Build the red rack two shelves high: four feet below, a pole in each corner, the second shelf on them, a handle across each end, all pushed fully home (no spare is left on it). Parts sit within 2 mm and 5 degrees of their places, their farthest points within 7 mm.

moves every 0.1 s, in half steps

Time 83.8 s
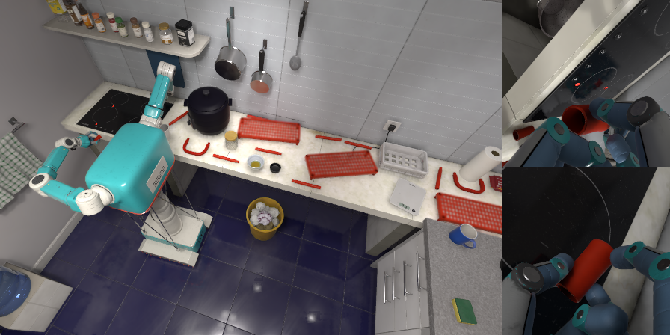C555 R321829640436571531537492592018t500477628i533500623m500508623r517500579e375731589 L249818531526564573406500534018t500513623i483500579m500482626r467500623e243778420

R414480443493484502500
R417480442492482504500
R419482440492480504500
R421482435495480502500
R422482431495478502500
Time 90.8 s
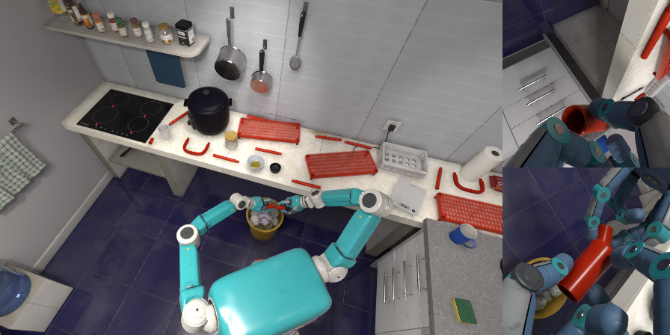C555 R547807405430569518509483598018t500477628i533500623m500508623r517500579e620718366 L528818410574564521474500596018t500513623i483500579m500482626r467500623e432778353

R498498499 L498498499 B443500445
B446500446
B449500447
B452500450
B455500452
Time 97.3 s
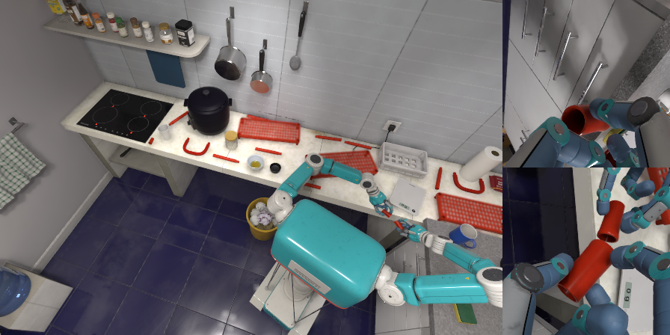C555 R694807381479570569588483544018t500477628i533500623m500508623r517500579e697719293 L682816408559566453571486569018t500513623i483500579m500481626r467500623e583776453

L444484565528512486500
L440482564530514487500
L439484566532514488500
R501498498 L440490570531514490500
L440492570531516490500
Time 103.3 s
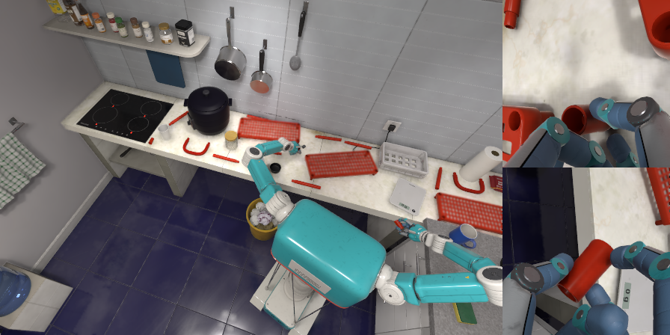C555 R694807381479570569588483545018t500477628i533500623m500508623r517500579e698719294 L583840532559570541553505416018t500513623i483500579m500481626r467500623e502776464

hold
L497496501
L497496503
hold
hold
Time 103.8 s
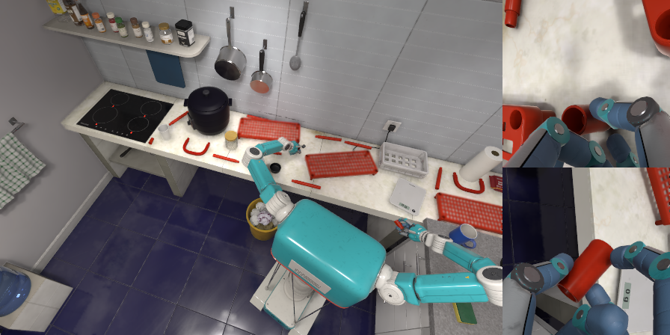C555 R694807381479570569588483545018t500477628i533500623m500508623r517500579e698719294 L583840532559570541553504415018t500513623i483500579m500481626r467500623e502776464

hold
L498500499
L498502499501500503500
hold
L501498498
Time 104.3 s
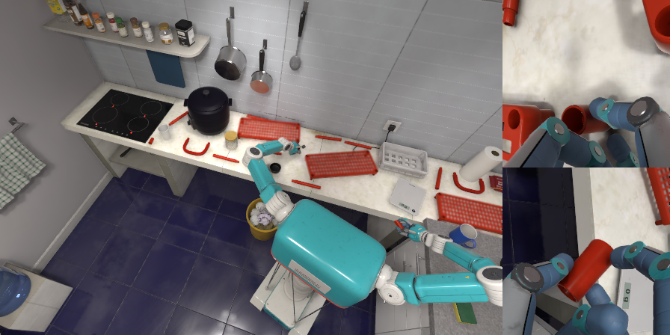C555 R694807381479570569588483545018t500477628i533500623m500508623r517500579e698719294 L583840533558571541553506416018t500513623i483500579m500481626r467500623e502776464

hold
hold
hold
hold
hold
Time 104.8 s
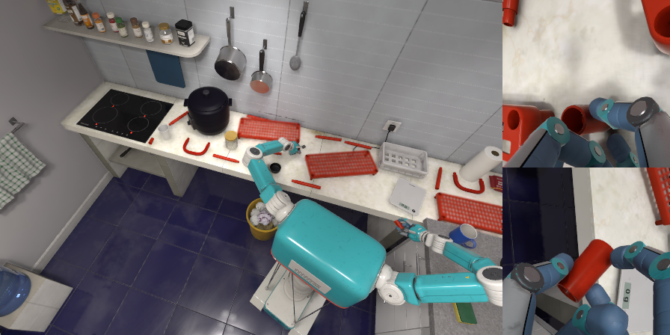C555 R694807381479570569588483545018t500477628i533500623m500508623r517500579e698719294 L583840532558571541553506416018t500513623i483500579m500481626r467500623e502776464

L498500499
hold
hold
Lt500505499m500496500
hold
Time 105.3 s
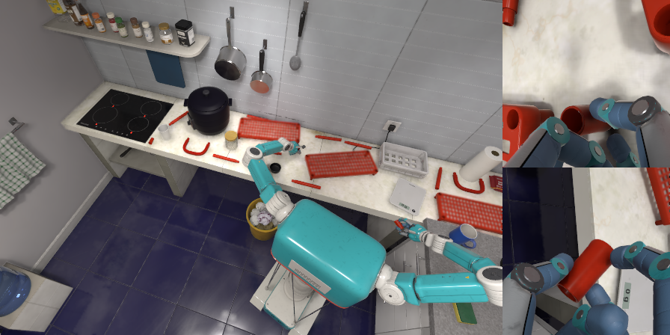C555 R694807381479570569588483545018t500477628i533500623m500508623r517500579e698719294 L583840532558571541553506416019t500513622i483500579m500481627r467500623e502776464

Lt500506499
Lt500506499m500496500
Lt500508500m500496499
Lt500510501
Lt500512502m500496499
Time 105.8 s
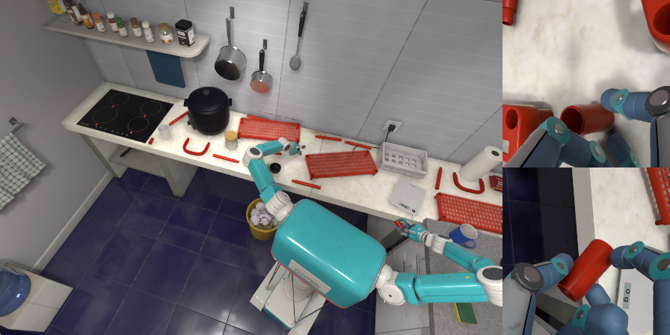C555 R694807381479570569588483545018t500477628i533500623m500508623r517500579e698719294 L583841532558571541553506416037t500526622i483500579m500475626r467500623e502776464

Lt500511502m500496499
Lt500507501m500496499
Lm500496499
Lm500496499
Lm500496499
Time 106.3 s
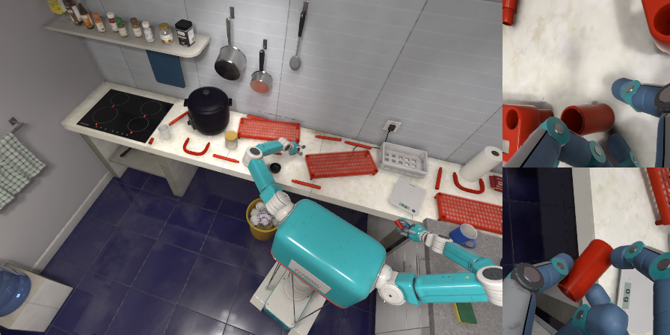C555 R694807381479570569588483545018t500477628i533500623m500508623r517500579e698719294 L583841533558571541553506416051t500535623i483500579m500470624r467500623e502776464

R501496498 L499494497m500496499
R509492499502506501500 L498482495m500496499
R519484500503512503500 L496466492
R534476501506518506500 L500450483
R547470504508524507500 L502444471496500499500
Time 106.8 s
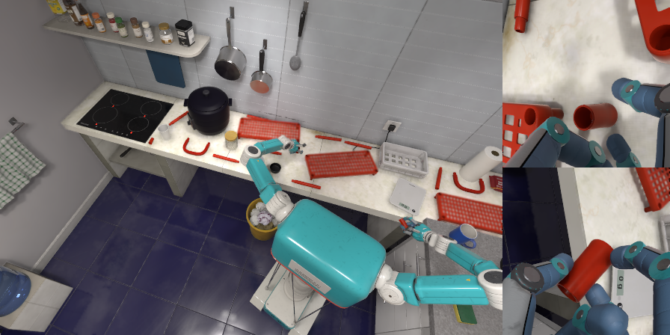C555 R700804381484567573593485534018t500477628i533500623m500508623r517500579e698719291 L582833530558571541553505415056t500535623i483500579m500466623r467500623e500772463

R557468501509530510500 L512444453484502499500
R559470499511532512500 L522448438470504500500
R560472498513532513500 L527454423465504505500
R559474495513532513500 L529460411466504507500e504466499
R560474493514532515500 L526460405469504510500
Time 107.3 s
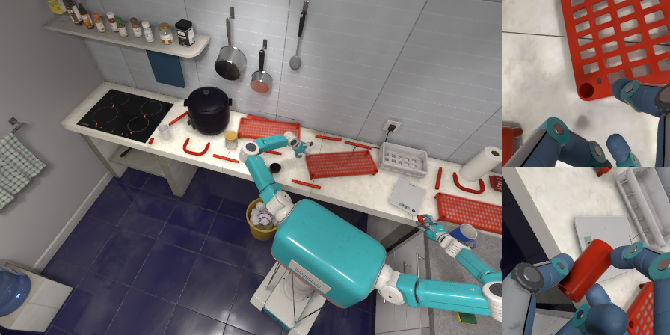C555 R717796381500557582600495504018t500477628i533500623m500508623r517500579e698723282 L589821509556581518551484415056t500535623i483500579m500465623r467500623e498763462

R558476492513530517500 L523462404469504515500
R554478491513530517500 L519462403472504520500
R553478489513530517500 L515460401477504524500
R553480487515528518500 L511460402480502527500
R551482488514528520500 L506460403485502531500
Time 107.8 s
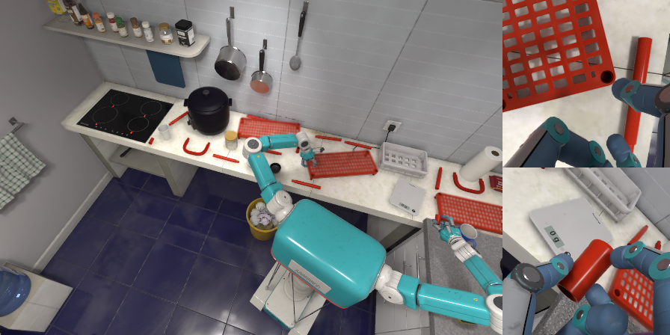C555 R733791378514547587596514477018t500477628i533500623m500508623r517500579e701729274 L592811482537593498554477419056t500535623i483500579m500465623r467500623e502756463

R551486488514528520500 L502460403491500533500
R549488487514526520500 L499460404495500534500
R545488486516524522500 L495462410499498534500
R544490488516524522500 L493464421503498533500
R543492487515524524500 L492472442508498526500e547472506
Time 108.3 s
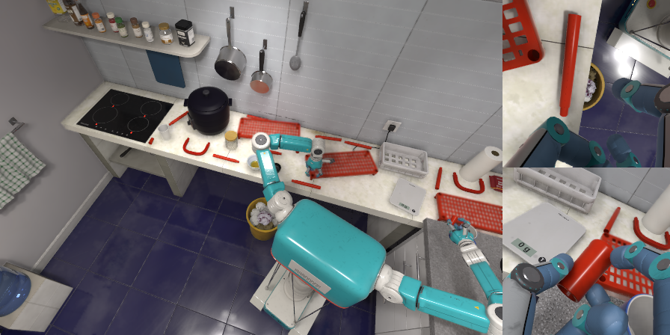C555 R745788375525539589585535461018t500477628i533500623m500508623r517500579e703737269 L591802460509600497559492420056t500535623i483500579m500465623r467500623e513750466

R540492488515522524500 L495480458506498519500
R539488490515522524500 L495488477503498510500
R537490492517522525500
R536490493517522525500
R534490493516520527500
